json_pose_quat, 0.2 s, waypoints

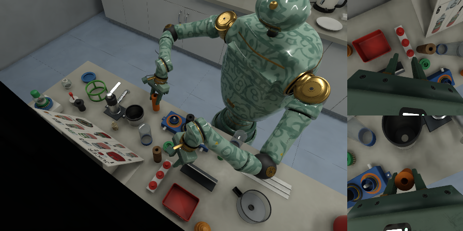R 499 -211 92, 34 10 -94, 24 -97 -2, 38. L 584 154 162, 37 -8 -93, -17 -99 2, 36. Base. Camera 743 398 898, -29 -48 -82, -88 48 3
{"right": {"position": [0.499, -0.211, 0.092], "rotation": [0.030, -0.977, -0.115, -0.175], "gripper": 0.038}, "left": {"position": [0.584, 0.154, 0.162], "rotation": [0.026, 0.978, -0.081, 0.189], "gripper": 0.036}, "base": [0.000, 0.000, 0.000]}

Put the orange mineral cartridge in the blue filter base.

{"right": {"position": [0.493, -0.193, 0.123], "rotation": [0.032, -0.977, -0.131, -0.168], "gripper": 0.028}, "left": {"position": [0.584, 0.154, 0.163]}}
